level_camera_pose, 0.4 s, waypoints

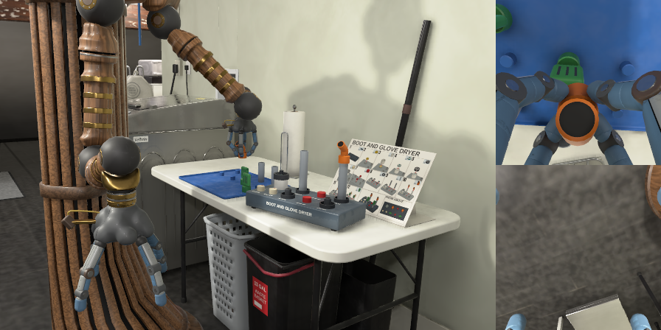R -259 454 902, 0 100 0, 58 0 82, 195, tips 0 -110 179, 109 0 179, 0 109 179, -109 0 179. L -20 388 2157, 0 100 1, -99 0 11, 34, tips 0 26 177, 27 0 177, 0 -27 178, -27 0 177. Base. Camera 547, 0 20 98, 100 -2 0
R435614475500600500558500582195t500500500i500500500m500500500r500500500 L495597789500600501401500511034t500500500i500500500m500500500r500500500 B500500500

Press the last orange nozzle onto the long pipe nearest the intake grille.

L508589768500600500400500508019t500476485i465501477m500536476r535499477
